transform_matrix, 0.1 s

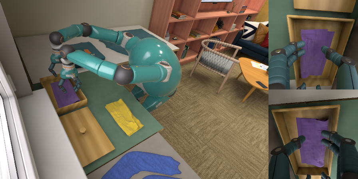R 647 -99 92, 6 1 -100, -99 -11 -6, 38, tips 0 -28 145, 12 27 147, -12 27 146. L 626 73 93, 6 2 -100, 99 12 6, 38, tips 0 28 146, 12 -27 147, -12 -27 147. Base. Camera 725 820 724, -46 -62 -64, -86 49 14
right matrix: 0.110 -0.992 0.060 0.647 -0.994 -0.110 0.006 -0.099 0.001 -0.060 -0.998 0.092; gripper: 0.038; thumb: 0.000 -0.028 0.145; index: 0.012 0.027 0.147; middle: -0.012 0.027 0.146
left matrix: -0.122 0.991 0.062 0.626 0.992 0.121 0.020 0.073 0.012 0.064 -0.998 0.093; gripper: 0.038; thumb: 0.000 0.028 0.146; index: 0.012 -0.027 0.147; middle: -0.012 -0.027 0.147
base: 0.000 0.000 0.000

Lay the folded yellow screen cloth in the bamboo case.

right matrix: 0.110 -0.992 0.067 0.648 -0.994 -0.110 0.009 -0.098 -0.001 -0.068 -0.998 0.101; gripper: 0.040; thumb: 0.000 -0.029 0.145; index: 0.012 0.028 0.147; middle: -0.012 0.028 0.146
left matrix: -0.120 0.990 0.069 0.626 0.993 0.119 0.019 0.073 0.011 0.070 -0.997 0.102; gripper: 0.040; thumb: 0.000 0.029 0.145; index: 0.012 -0.028 0.147; middle: -0.012 -0.028 0.147
